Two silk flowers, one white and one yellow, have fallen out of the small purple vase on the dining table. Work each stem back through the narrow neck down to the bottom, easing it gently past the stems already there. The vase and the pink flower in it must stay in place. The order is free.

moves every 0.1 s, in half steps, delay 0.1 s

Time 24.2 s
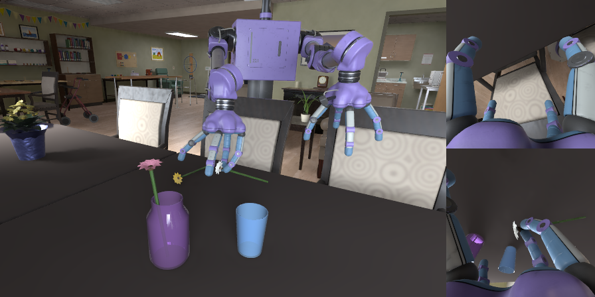C518 R500572430495598480597501478135t500359658i514499680m499513680r360500660 L600553447511599513403508523195t500610679i610500679m500390679r390500679

R488424449478482524500
R488424449478480522500
R486424450478480522500
R484424451476482523500
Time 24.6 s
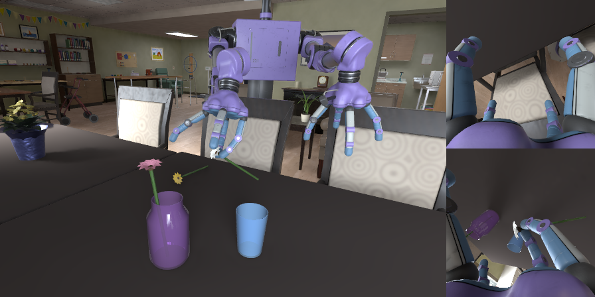C518 R498558420484593466599513489135t500359658i514499680m499513680r360500660 L600553447511599513403508523195t500610679i610500679m500390679r390500679

R486426450476482524500
R486430452476482524500
R486430450476482523500
R485432448476480523500
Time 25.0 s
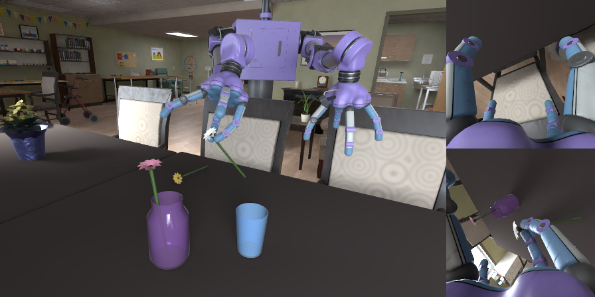C518 R494540408474581447595530500135t500359658i514499680m499513680r360500660 L600553447511599513403508523195t500610679i610500679m500390679r390500679

R485434446476480524500
R483438447475482525500
R483440447474482523500
R482448445474480523500
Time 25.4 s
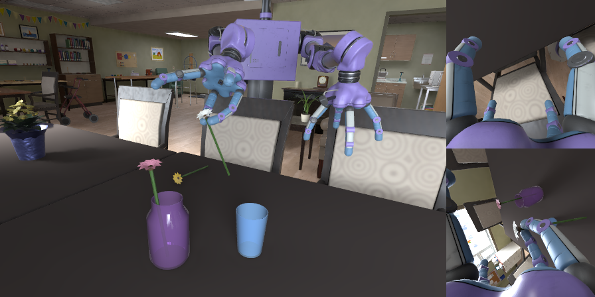C518 R490526396470566431588547507135t500359658i514499680m499513680r360500660 L600553447511599513403508523195t500610679i610500679m500390679r390500679

R481454441476480523500
R479462442476480523500
R479466442474480523500
R480476445474480523500
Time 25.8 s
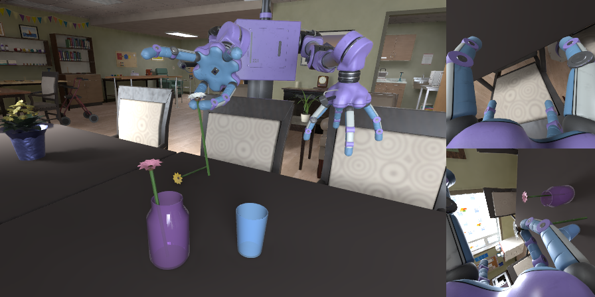C518 R486515384472548417577563510135t500359658i514499680m499513680r360500660 L600553447511599513403508523195t500610679i610500679m500390679r390500679

R481484447474480523500
R482494457473480521500
R488500468475480519500
R492506482479484513500
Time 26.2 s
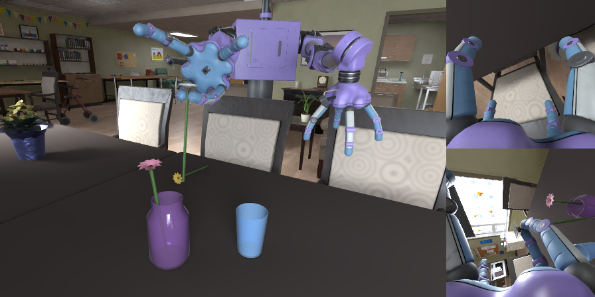C518 R483511373478528407564576508135t500359658i514499680m499513680r360500660 L600553447511599513403508523195t500610679i610500679m500390679r390500679

R493510492484488509500
R497510497489492506500
hold
hold
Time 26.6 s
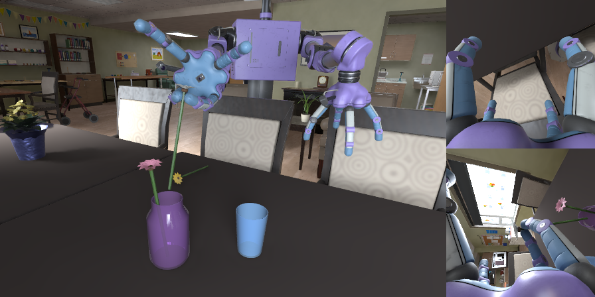C518 R482512371483518403559581505135t500359658i514499680m499513680r360500660 L600553447511599513403508523195t500610679i610500679m500390679r390500679

hold
R498510501
R496520501
R496532501
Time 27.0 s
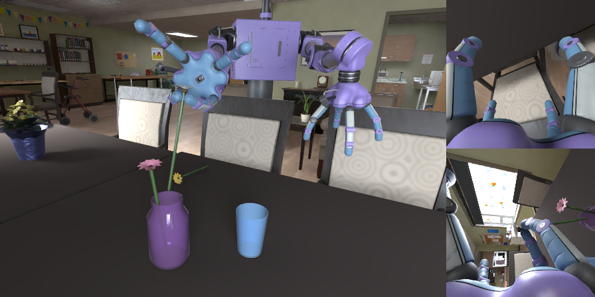C518 R482513371484517403559581504135t500359658i514499680m499513680r360500660 L600553447511599513403508523195t500610679i610500679m500390679r390500679

R494538500501498502500
R494546500
R492548501
R494552502
